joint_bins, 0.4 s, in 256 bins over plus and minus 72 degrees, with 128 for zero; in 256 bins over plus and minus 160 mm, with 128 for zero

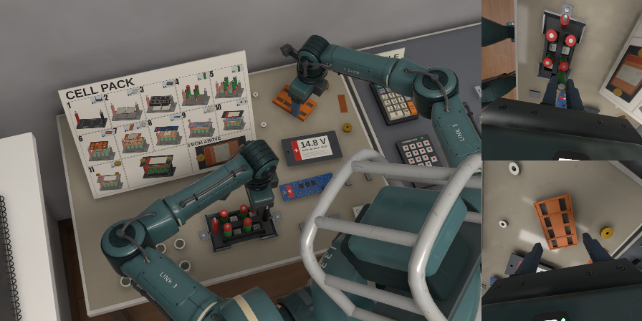R joints 79 24 -104 52 -86 70 1, 591 -220 840, 0 0 -100, 46 -89 0, 78. L joints 71 23 -87 107 72 -91 -18, 382 41 904, 0 1 -100, 98 -20 0, 17. Torso joints 435. Base. Camera -48 318 2144, 39 -21 -90, -46 -89 2

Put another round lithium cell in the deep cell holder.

128 128 128 128 128 128 128 181 123 127 124 124 122 133 126 24 128 128 128 128
